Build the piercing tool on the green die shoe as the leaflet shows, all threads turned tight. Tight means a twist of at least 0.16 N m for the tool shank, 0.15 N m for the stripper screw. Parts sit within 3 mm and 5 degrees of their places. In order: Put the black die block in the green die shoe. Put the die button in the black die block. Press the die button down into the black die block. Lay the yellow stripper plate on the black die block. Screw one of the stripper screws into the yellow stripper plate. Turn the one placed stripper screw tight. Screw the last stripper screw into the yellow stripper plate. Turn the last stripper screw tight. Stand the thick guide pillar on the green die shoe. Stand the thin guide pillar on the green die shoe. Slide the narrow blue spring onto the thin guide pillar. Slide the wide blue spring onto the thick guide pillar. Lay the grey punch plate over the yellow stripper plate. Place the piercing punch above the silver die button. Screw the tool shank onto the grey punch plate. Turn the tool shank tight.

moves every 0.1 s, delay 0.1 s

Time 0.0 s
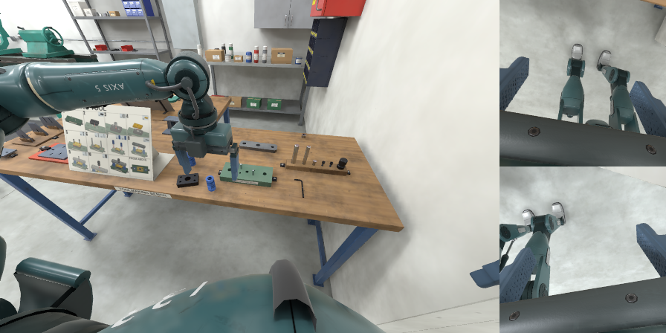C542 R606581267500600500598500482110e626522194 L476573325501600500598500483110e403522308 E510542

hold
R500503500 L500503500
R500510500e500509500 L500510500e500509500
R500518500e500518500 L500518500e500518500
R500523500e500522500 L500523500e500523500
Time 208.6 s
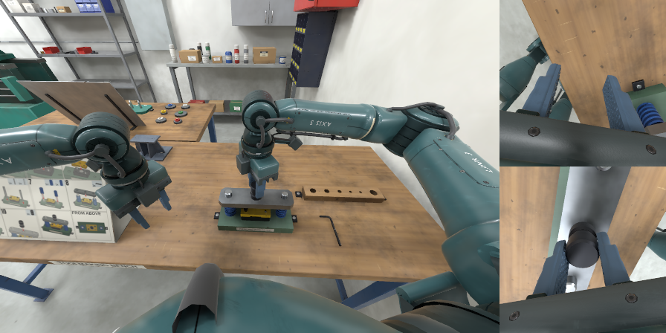C541 R504587323500600500541500409031e578541321 L444589307500600500556500583048e380530268 E487541

R500500500500542500500e501496500 Le501500500
R500500500500549500500
R500500500500550500500
R500500500500550500500
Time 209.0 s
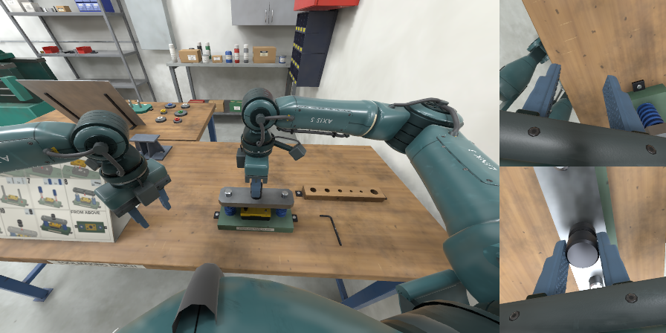C541 R504586323500600500484500401031e579539320 L444589307500600500556500583048e380529267 E487541

R500500500500549500500
R500500500500540500500
R500500500500532500500
R500500500500528500500
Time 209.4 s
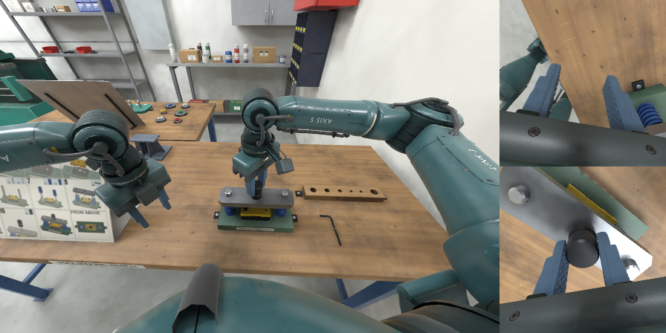C541 R504586324500600500427500431031e579539320 L444588307500600500556500583048e380529267 E487541

R500500499500525500500
R500500499500519500500
R500500499500512500500
R500500499500509500500
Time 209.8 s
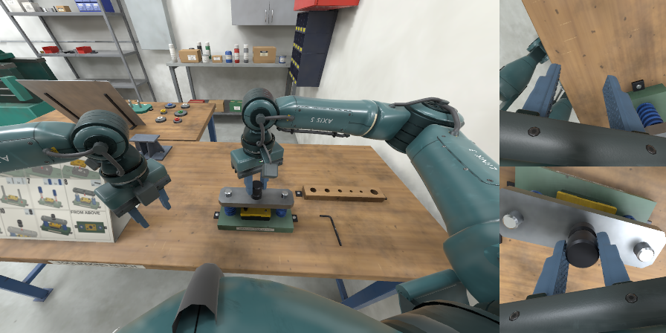C541 R504586324500600500409500458031e579539320 L444589307500600500556500583048e380529267 E487541

R500500500500496500500
R500500500500493500500
hold
hold
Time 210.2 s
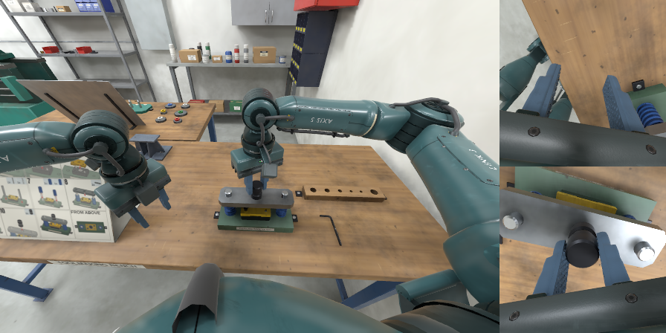C541 R504586324500600500409500458031e579539320 L444589307500600500556500583048e380529267 E487541

hold
R500500500500507500500
R500500500500514500500
R500500500500518500500
R500500500500517500500
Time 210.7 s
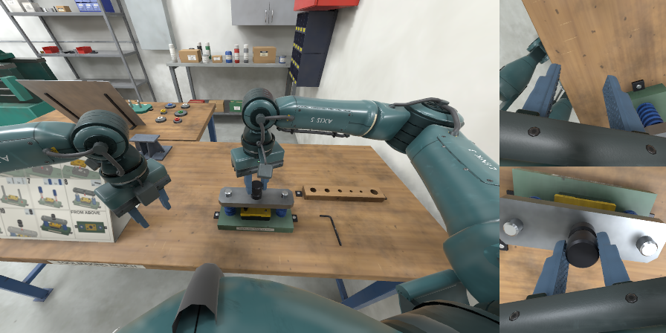C541 R504586324500600500405500470031e579539320 L444589307500600500556500583048e380529267 E487541

R500500500500511500500
hold
hold
R500500500500501500513
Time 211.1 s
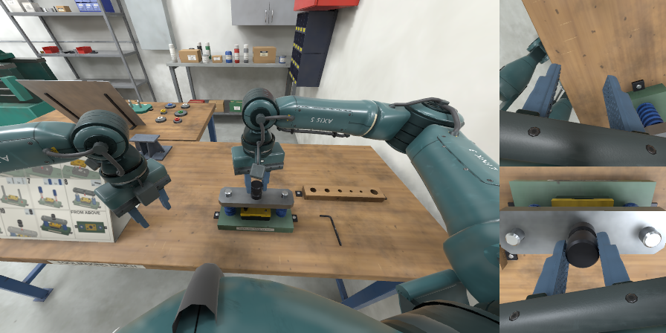C541 R504586324500600500402500482031e579539320 L444589307500600500556500583048e380529267 E487541

hold
hold
R500500500500501500500
hold
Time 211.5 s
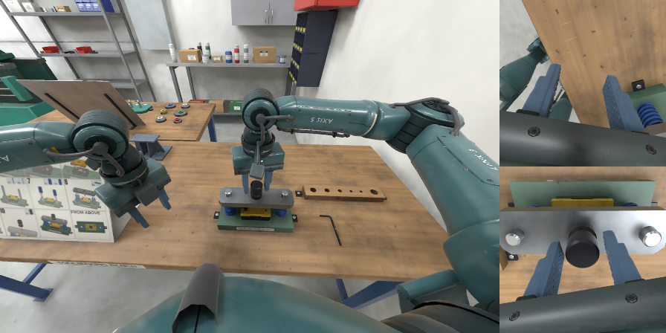C541 R504586324500600500402500482044e579539320 L444589307500600500556500583048e380529267 E487541

hold
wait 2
R500488499
R501476499
R506473499
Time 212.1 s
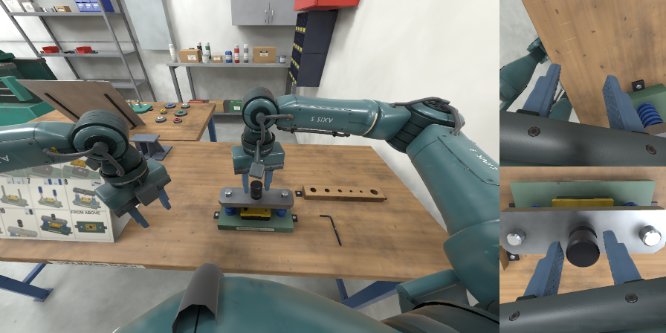C541 R504585323500600500401500483044e579538320 L444589307500600500556500583048e380529267 E487541

R514476498500500500540
R529486495500500500540
R542495492500500500540
R549501491500500500540
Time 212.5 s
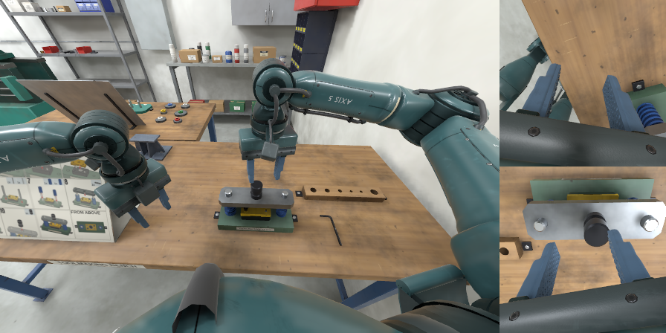C541 R511575322500600500401500483058e585534318 L444589307500600500556500583048e380529267 E487541

R552502491500500500540
R552502491500500500534
R552502491
R552502491
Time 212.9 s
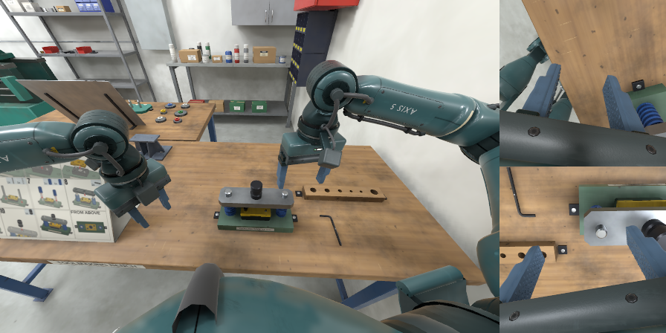C541 R532575318499600501401500483094e605536305 L444589307500600500556500583048e380529267 E487541

R550501491
R542501492
R531501494
R516501497
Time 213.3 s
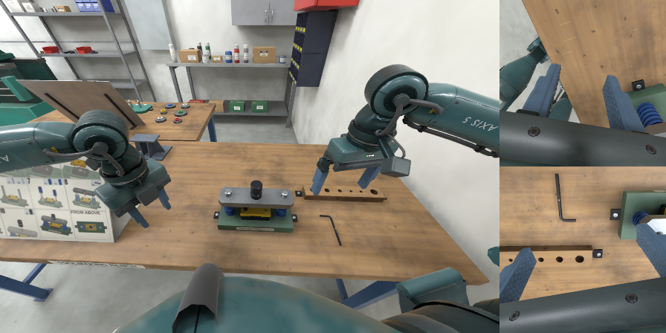C541 R553576315499600501401499483110e621538286 L444588307500600500556500583048e380529267 E487541

R505500500
hold
hold
hold
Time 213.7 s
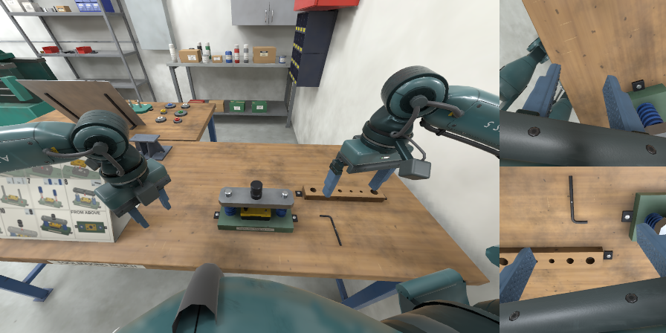C541 R558576314500600500401500483110e624539281 L444589307500600500556500583048e380529267 E487541

hold
hold
hold
hold
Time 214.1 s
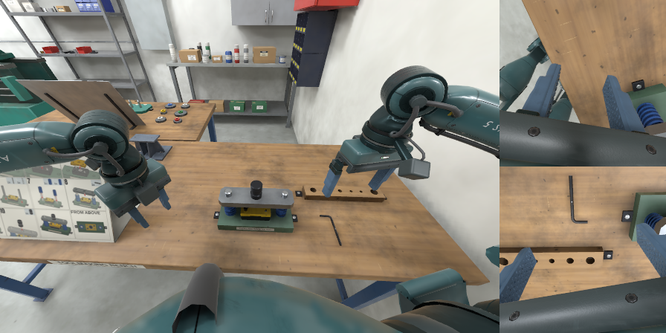C541 R558576314500600500401500483110e624539281 L444589307500600500556500583048e380529267 E487541

hold
hold
hold
hold
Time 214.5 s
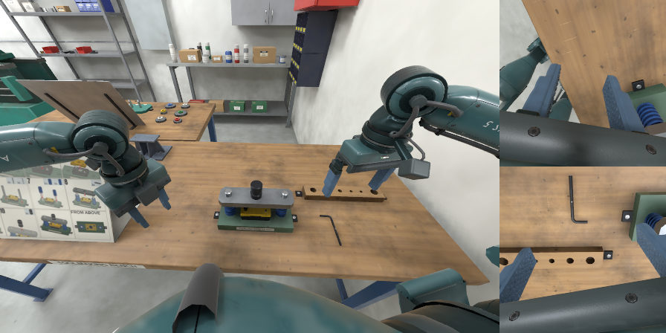C541 R558576314500600500401500483110e624539281 L444589307500600500556500583048e380529267 E487541

done
